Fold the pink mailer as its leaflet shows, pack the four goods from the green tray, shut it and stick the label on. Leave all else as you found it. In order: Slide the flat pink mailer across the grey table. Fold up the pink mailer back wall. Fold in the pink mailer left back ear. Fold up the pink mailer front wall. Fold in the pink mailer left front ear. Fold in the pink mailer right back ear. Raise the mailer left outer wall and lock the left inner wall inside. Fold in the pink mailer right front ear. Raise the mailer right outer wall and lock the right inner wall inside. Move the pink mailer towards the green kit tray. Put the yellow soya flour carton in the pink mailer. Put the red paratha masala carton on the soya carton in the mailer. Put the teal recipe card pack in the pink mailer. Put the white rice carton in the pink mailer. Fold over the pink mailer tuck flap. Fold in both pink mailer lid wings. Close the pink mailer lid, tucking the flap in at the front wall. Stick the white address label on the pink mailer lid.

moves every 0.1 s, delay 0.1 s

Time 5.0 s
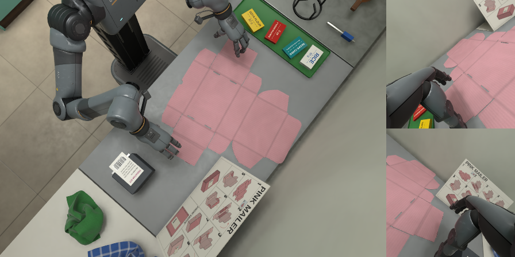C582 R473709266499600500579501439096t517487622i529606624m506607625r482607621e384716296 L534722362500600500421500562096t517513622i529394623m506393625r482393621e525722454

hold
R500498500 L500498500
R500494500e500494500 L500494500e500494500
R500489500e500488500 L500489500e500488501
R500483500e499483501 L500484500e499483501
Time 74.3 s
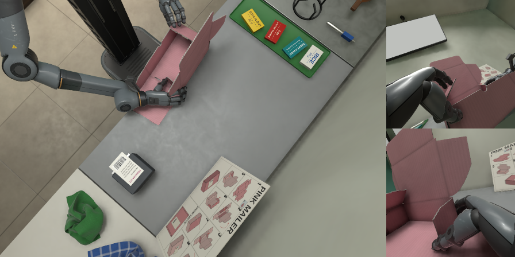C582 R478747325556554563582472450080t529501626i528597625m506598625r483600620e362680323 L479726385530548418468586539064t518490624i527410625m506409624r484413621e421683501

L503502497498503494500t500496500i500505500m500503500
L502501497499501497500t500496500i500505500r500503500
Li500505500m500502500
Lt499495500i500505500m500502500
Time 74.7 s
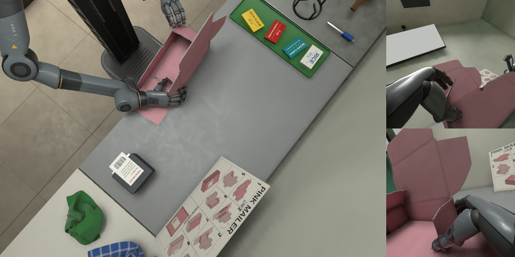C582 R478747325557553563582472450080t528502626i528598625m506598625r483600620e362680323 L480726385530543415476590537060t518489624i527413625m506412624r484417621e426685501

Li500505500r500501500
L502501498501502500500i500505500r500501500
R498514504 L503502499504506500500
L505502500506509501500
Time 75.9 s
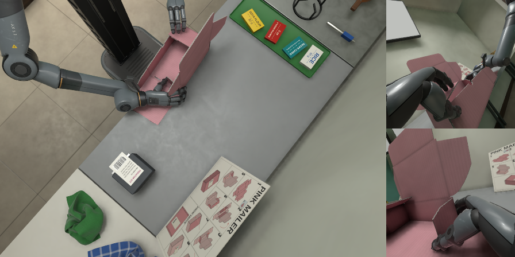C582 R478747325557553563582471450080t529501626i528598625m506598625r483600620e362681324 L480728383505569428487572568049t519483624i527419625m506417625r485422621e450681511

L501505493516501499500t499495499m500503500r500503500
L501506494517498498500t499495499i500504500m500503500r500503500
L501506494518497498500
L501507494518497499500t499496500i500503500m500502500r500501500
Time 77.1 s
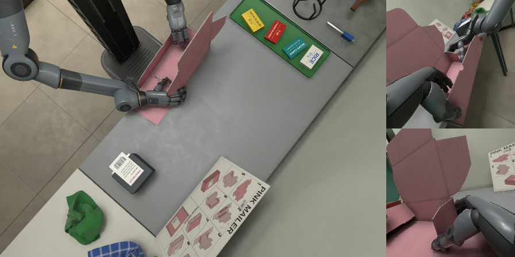C582 R478747325557553563582471450080t530501626i528598625m506598625r483600620e362681324 L481736380503600492474508596048t518486623i526421625m506421625r484421620e464690496

L501502499t498501500
Lr500501500
Rt489517500i499486501m500497500 L501502500t499503500i500498500m500497500r500499500
Rt490528499i499480501m500494500 L501502501r500498500
L501502502501500501500t500504500i500495500m500495500r500496500
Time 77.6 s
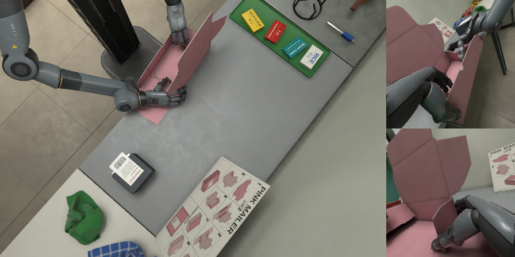C582 R478747325557553563582471450079t529502626i528597625m506598625r483600620e362681324 L481736380502600493474507596051t516488624i526421625m506420625r484419621e464691495

Rt490528498i499480501m500494500r501492502 L501502501t501502500r500496500
L501502501501499500500t501504500i501495500m500495500r499494500
L501502501501499500500
L501502502501500501500t500504500i500495500m500496500r500495500
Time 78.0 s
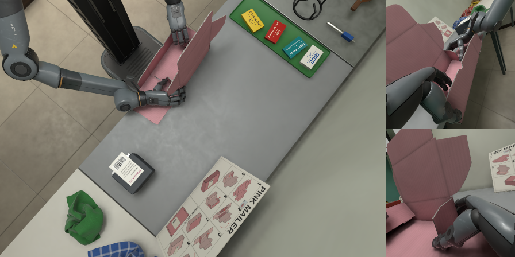C582 R478747325557553562581471450071t530505625i528594624m506590625r483600620e362681324 L481737381502600494473506596059t517491624i527416625m506415625r484413621e464691495

L502502502501501501500t500503500m500497500r500496500
L504502503501504501500t500504500i500495500m500496500r500496500
L506502505500510500500t500504500m500496500r500496500
L507502507500514500500t500505500i500496500m500495500r500496500
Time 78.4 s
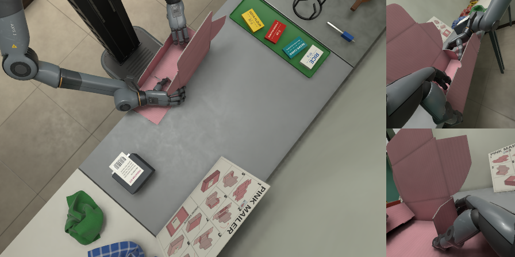C582 R478747325558553562581471450071t530505625i528594624m506590625r483600620e362681324 L481737382502600495476505597068t517495624i527411625m506411625r483407621e466689496

L507502507500514501500t500504500i500497500
L508502505499514501500t501500500i500501500m500501500r500502500
L508502502499514501500t500499500i500501500m500502500r500504500
L508502500498513501500t500498500i500501500m500501500r500501500
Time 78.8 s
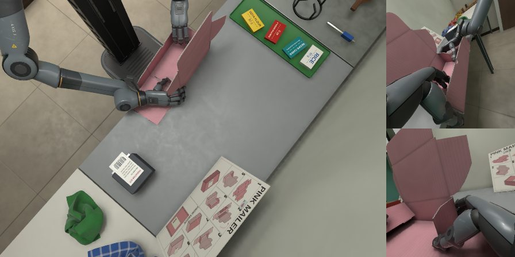C582 R478747325558553562581471450071t530505625i528594624m506590625r483600620e362681324 L482737385501600494494506600076t517500624i528407625m506407625r483403621e477682500

L508502499498513501500t500493500i500504500m500502500r500502500
L508502500498513500500t500492500r500502500
L508501499498513500500i500504500m500502500
L508502499498512501500t500494500i500504500m500504500
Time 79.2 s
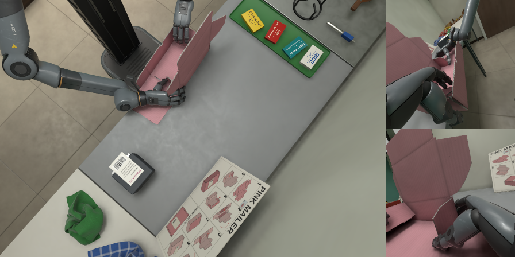C582 R478747325558553562581471450071t530505625i528594624m506590625r483600620e362681324 L485738385499600491515509598069t517496624i527410625m506409625r483405621e489674500

L506502498499511501500t500495500i500504500m500505500r500502501
L505503497500510501500i500504500m500505500
L505503497500510501500t500496500i500504500m500505500r500502500
L504503497499510501500t500496500i500504500m500505500r500501500
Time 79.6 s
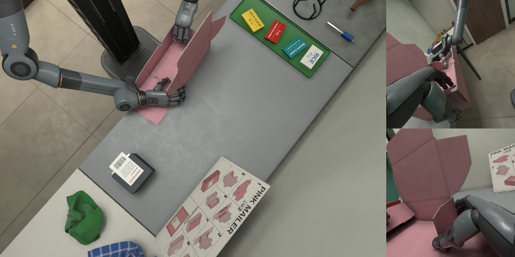C582 R478747325558553562581471450071t530505625i528594624m506590625r483600620e362681324 L487738385497599489534512593057t517488624i527416625m506412625r483408621e498668497

L504503497499510501500t500496500i500504500m500505500
L504504498500510501500t500496500i500504500m500504500r500501500
L504504498500510500500t500497500i500504500m500504500r500501500
L505503497499507496500t500497500i500505500m500504500
